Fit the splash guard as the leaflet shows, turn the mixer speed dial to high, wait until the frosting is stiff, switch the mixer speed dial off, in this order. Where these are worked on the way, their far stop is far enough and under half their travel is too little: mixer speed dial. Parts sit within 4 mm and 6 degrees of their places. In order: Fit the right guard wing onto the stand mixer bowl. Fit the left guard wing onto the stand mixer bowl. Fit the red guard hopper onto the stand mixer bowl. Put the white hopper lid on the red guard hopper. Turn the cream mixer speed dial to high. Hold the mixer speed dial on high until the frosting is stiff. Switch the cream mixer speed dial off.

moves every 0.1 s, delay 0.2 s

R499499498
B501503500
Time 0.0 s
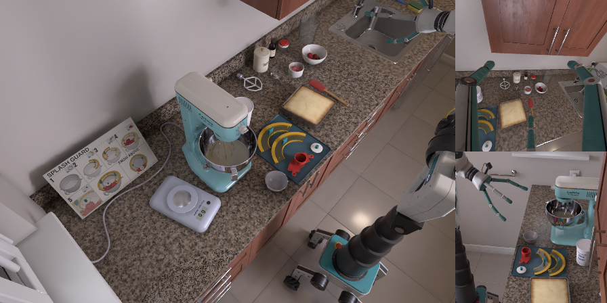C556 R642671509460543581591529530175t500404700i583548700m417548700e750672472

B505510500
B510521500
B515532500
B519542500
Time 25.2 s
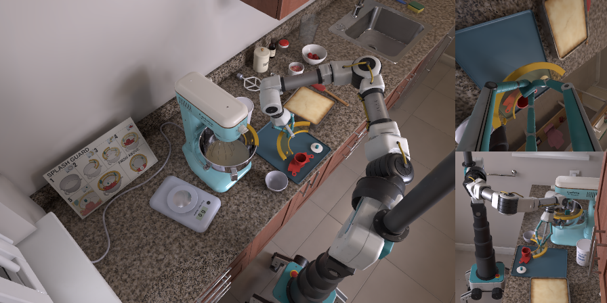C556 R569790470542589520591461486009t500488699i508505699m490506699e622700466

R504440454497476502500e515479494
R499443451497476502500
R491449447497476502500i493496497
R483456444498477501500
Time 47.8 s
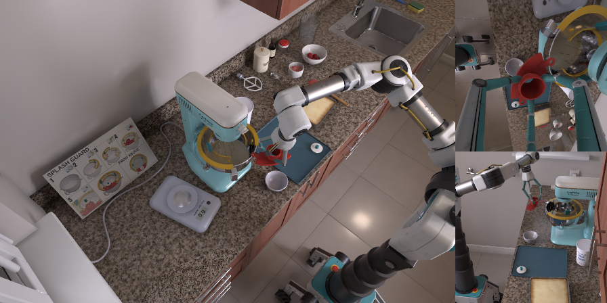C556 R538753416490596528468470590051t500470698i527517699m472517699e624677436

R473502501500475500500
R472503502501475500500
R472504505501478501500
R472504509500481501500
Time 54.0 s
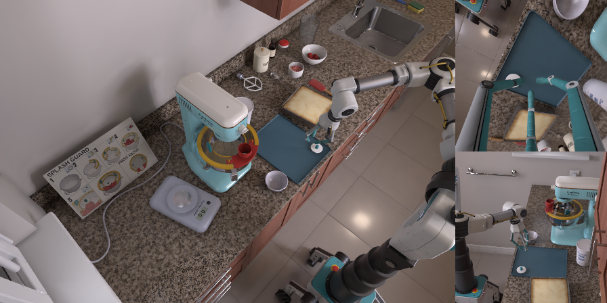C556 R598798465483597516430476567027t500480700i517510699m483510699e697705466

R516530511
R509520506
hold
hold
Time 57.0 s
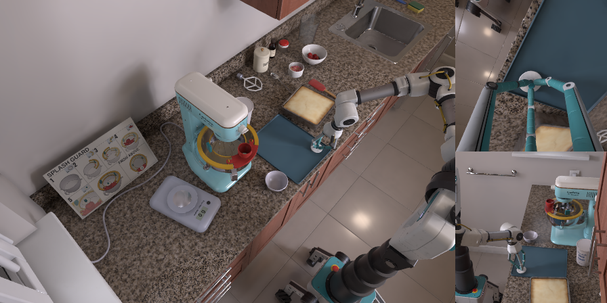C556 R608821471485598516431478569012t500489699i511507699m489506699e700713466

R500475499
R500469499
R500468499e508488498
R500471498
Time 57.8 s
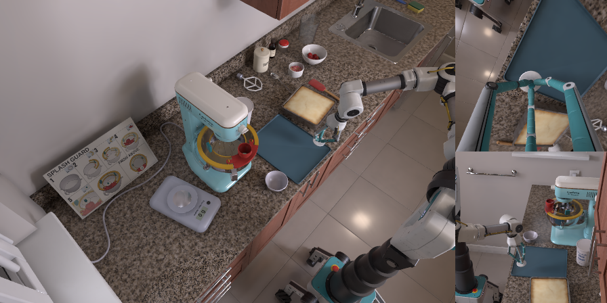C556 R608807471484598516431478569012t500489699i511507699m489507699e703708465

hold
R495492493e500504500
R490484488e495498500
R482472480e486492501
R475463474499500499500e478486502
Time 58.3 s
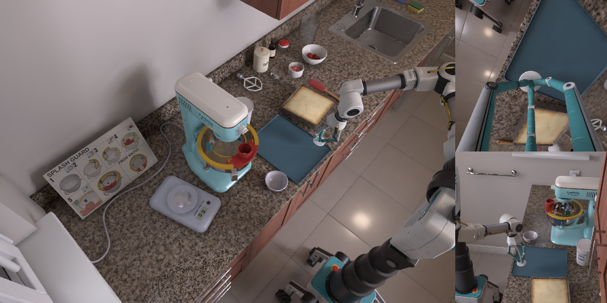C556 R608806471484598516431478569012t500489699i511507699m489507699e703708465

R469455468
R467452465499500498500
R466451464499500498500
R465450464
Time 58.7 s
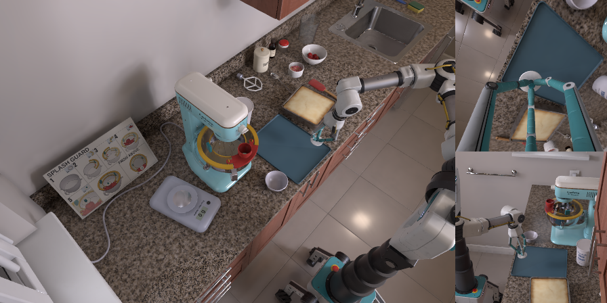C556 R601796464485598515431479569012t500489699i511507699m489507699e697704466

R465450464498500499500
R463450464498500499500e462474494
R462452464
R459454464499500499500
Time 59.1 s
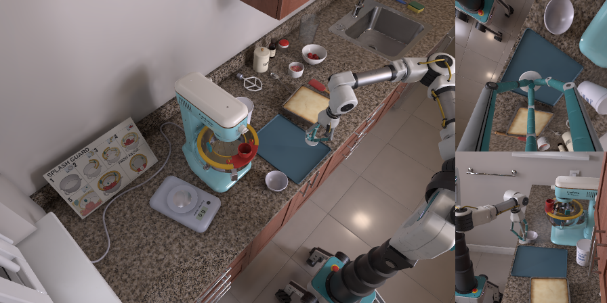C556 R589780453486598514430481569012t500489699i511507699m489507699e684697466

R457457464499500499500
R455460465
R454464467
R452468468e451483479
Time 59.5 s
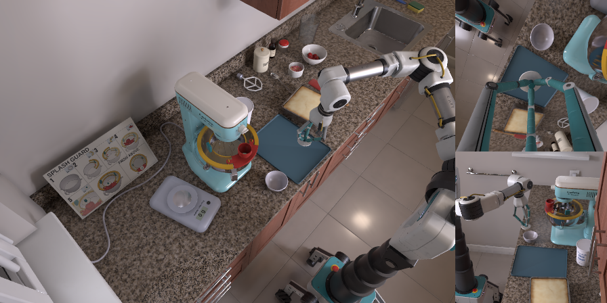C556 R576765442488598512430483569012t500489699i511507699m489507699e668688462

R450472470500500500500e451485477
R448475471e450487474
R446479472i493497498m507496497e450492473
R444482473e450495470
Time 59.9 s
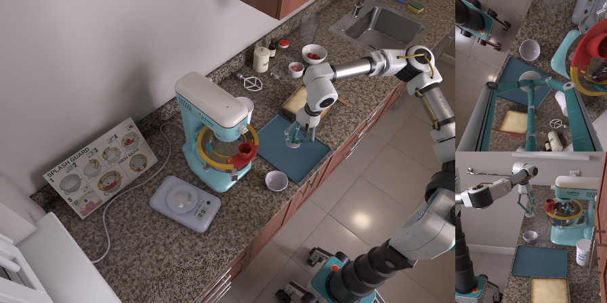C556 R559754431489599512430484570012t500489699i511507699m489507699e647681454

R444484474e450498468
R444486475e452500466
R448489481e456502467
R454494487
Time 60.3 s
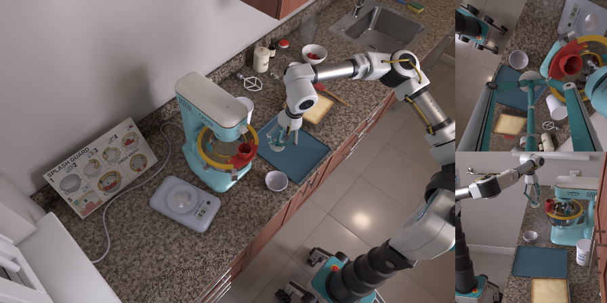C556 R541748423489599511430484570012t500489699i511507699m489506699e630680443

R462498495
R468501500500500501500
R472504505
R475506508
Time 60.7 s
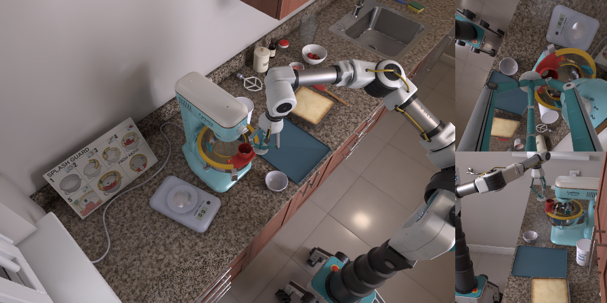C556 R526746420489599511430484570012t500489699i511507699m489506699e619681434

R476508509
R479507510
R486505506
R493503503
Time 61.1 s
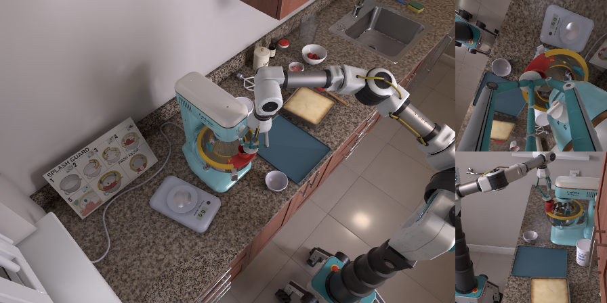C556 R518748422489599511430484570012t500489699i511507699m489506699e614684430

hold
R500499499
hold
hold
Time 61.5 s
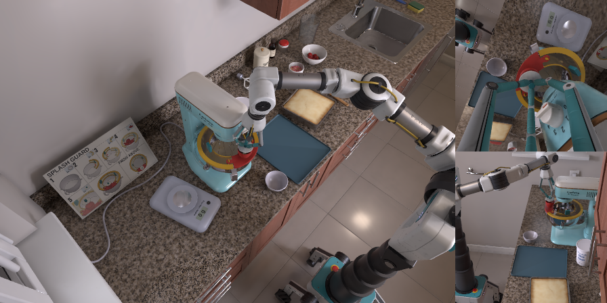C556 R515750425488599511430484570012t500489699i511507699m489506699e612686428

R500503498
R499508498500499501500
R499511498
R500512498
R500508498
hold
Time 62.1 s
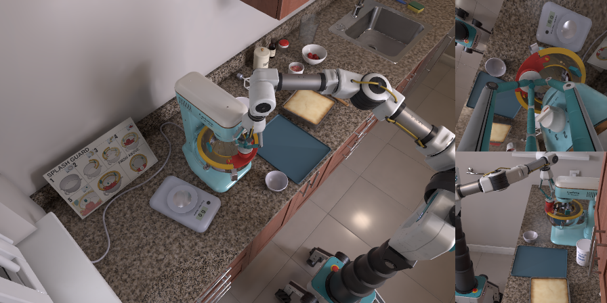C556 R514752424488599511430483569012t500489699i511507699m489506699e612687429

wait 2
Rt500502500i497498499m504498499
Rt500499500i500499500m501500500
Ri501500500m499500500
Rt500498500i501501500m498501500
Rt500498500i502501500m498501500
Rt500497500i502502500m498501500
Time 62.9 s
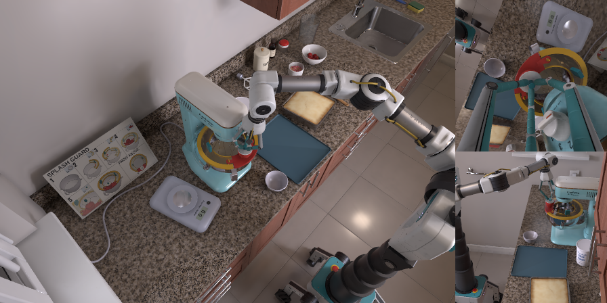C556 R514754424487599511430483569014t500488700i512508700m488507699e612688429

Rt500494500i504502500m496502500
hold
Rt500496500
Ri501500500
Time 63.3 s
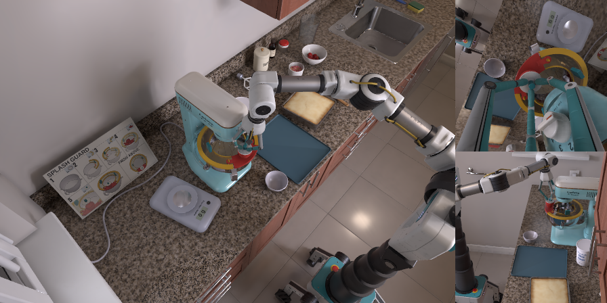C556 R514754424487599511430483569021t500484700i515510700m485508699e612688429

R501495498
R502489497
R507484492
R514483485
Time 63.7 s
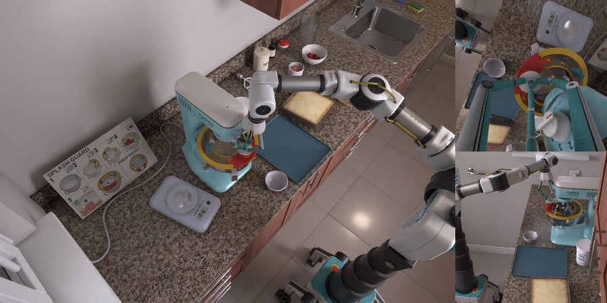C556 R514754424487599511430483569027t500480700i517510700m483510699e612688429

R522484477501500501500t500495500i505503500m495503500
R528485471503500503500t500493500i507504500m493504500
R529487471507500506500i506503500
R524488475511501511500t500497500
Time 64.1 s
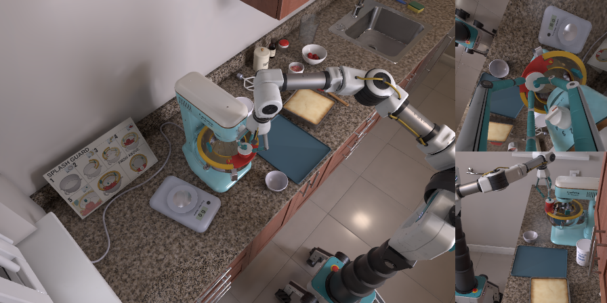C556 R519749420487598512430482569032t500477700i519512700m481511699e615684431

R518491481514501514500
R512492486516500516500e521471501
R509493489517500516500
R508493491517500517500
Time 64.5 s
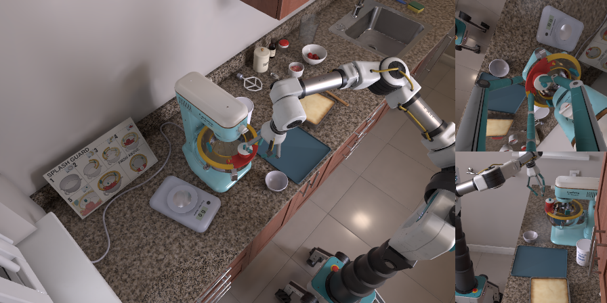C556 R526745413473593526434462565042t500473700i524514700m476514699e624674435

R507494492517500517500
R506495493517500517500
R504495495517500517500
R502495496517500517500
